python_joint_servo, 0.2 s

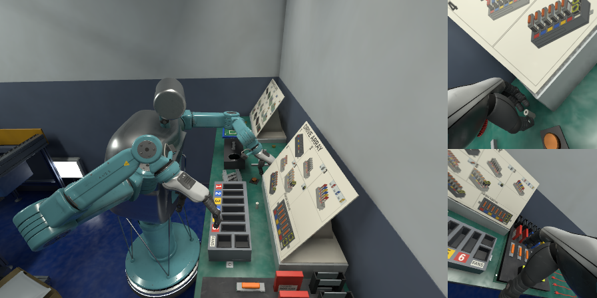R joints 85 119 -21 134 106 -88 47, 339 -419 240, 0 0 -100, 94 -35 0, 96, tips 15 -12 123, 21 106 124, 4 106 125. L joints 99 20 -80 102 48 -87 72, 594 21 33, 0 0 -100, -99 12 0, 22, tips 15 -28 125, 24 -65 125, 6 -66 125. Torso joints 134. Base. Camera 440 -841 701, -5 86 -52, 100 4 -3
right.servo_j([1.475, 2.072, -0.373, 2.339, 1.850, -1.544, 0.812])
right.gripper.move(0.096)
right.move_thumb(0.015, -0.012, 0.123)
right.move_index(0.021, 0.106, 0.124)
right.move_middle(0.004, 0.106, 0.125)
left.servo_j([1.735, 0.345, -1.403, 1.774, 0.842, -1.519, 1.256])
left.gripper.move(0.022)
left.move_thumb(0.015, -0.028, 0.125)
left.move_index(0.024, -0.065, 0.125)
left.move_middle(0.006, -0.066, 0.125)
torso.move(0.134)
base.move(0.000, 0.000, 0.000)

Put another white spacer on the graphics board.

left.servo_j([1.724, 0.346, -1.408, 1.774, 0.831, -1.512, 1.259])
